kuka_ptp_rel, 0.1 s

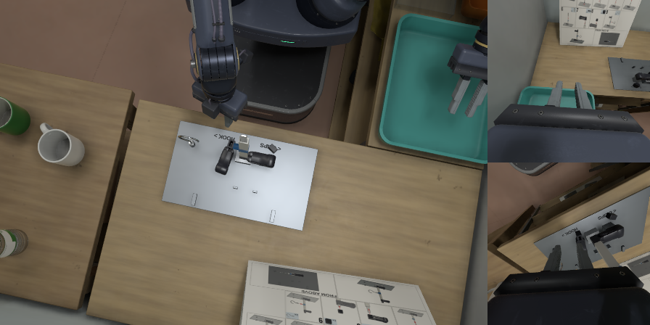R joints -63 34 -46 107 2 41 41, 445 -56 118, 24 3 -97, 34 93 12, 30. L joints 55 -20 3 121 46 42 93, 353 431 237, 77 0 -64, -1 -100 -1, 24. Torso joints 419. Base. Camera 658 45 1104, -12 -3 -99, -21 98 0

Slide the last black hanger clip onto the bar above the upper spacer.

R: PTP_REL {A1 -1.13, A2 2.83, A3 0.12, A4 -0.04, A5 -1.39, A6 -2.55, A7 0.29}
